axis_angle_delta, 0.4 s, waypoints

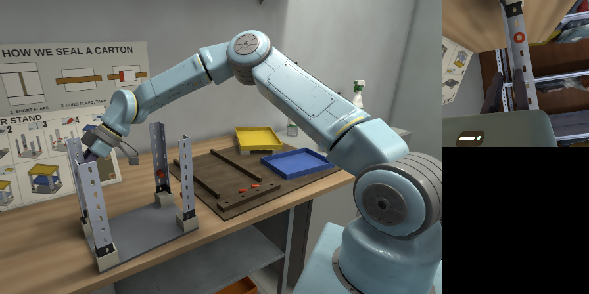R 710 173 177, 23 67 -70, -95 33 0, 21. Base. Camera 90 480 480, 52 -77 -38, -83 -56 -1

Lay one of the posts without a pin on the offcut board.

position: 0.1 0.0 0.0; rotation: -0.18 -0.67 -0.72 0.1; gripper: 0.0
base: 0.0 0.0 0.0
